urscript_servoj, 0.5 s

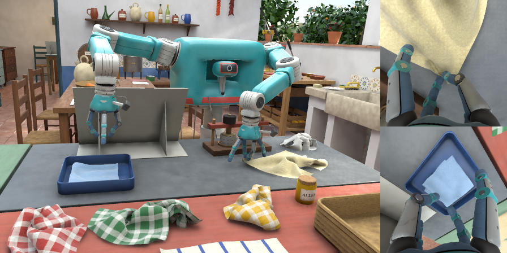R joints 76 82 -89 71 -78 76 -82, 477 -576 149, -1 -6 -100, -8 -100 6, 26, tips 0 -20 123, 78 0 121, 0 19 123, -75 0 122. L joints 87 3 -94 53 -84 70 71, 475 -54 29, 0 1 -100, 100 8 1, 0, tips 0 5 124, 75 0 122, 0 -7 126, -75 0 122. Torso joints 475. Base. Camera 1489 -644 452, -91 32 -26, 32 95 4
servoj([1.3346, 1.4350, -1.5576, 1.2469, -1.3536, 1.3257, -1.4352]) # right
rq_move(203) # right
set_thumb([0.000, -0.020, 0.123]) # right
set_index([0.078, 0.000, 0.121]) # right
set_middle([0.000, 0.019, 0.123]) # right
set_ring([-0.075, 0.000, 0.122]) # right
servoj([1.5266, 0.0463, -1.6441, 0.9197, -1.4715, 1.2214, 1.2360]) # left
rq_move(255) # left
set_thumb([0.000, 0.005, 0.124]) # left
set_index([0.075, 0.000, 0.122]) # left
set_middle([0.000, -0.007, 0.126]) # left
set_ring([-0.075, 0.000, 0.122]) # left
set_torso([0.475])
set_base([0.000, 0.000, 0.0000])

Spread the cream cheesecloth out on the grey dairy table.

servoj([1.3345, 1.4340, -1.5576, 1.2450, -1.3532, 1.3261, -1.4361]) # right
set_thumb([0.000, -0.020, 0.124]) # right
set_middle([0.000, 0.020, 0.123]) # right
servoj([1.5009, 0.0044, -1.6530, 0.8454, -1.4737, 1.2105, 1.2626]) # left
set_thumb([0.000, -0.022, 0.102]) # left
set_index([0.078, 0.000, 0.120]) # left
set_middle([0.000, 0.032, 0.089]) # left
set_ring([-0.078, 0.000, 0.121]) # left
